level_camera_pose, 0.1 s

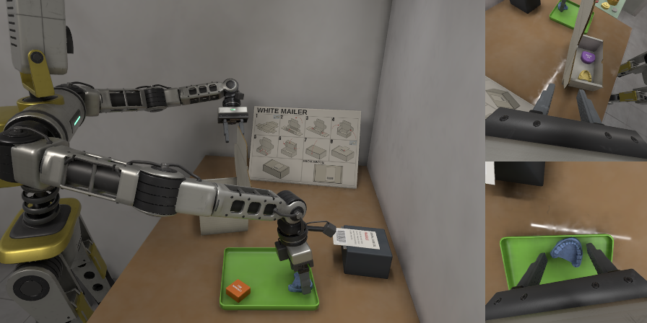R 139 613 672, 19 98 4, 18 0 -98, 76. L -32 446 1202, 8 75 -66, -99 -3 -16, 43. Base. Camera 641, 0 41 91, 100 1 0
R535653418519598504518500402076 L492612550508575434401497484043 B500500500

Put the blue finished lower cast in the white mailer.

R535656418519598504518500402076 L492612551
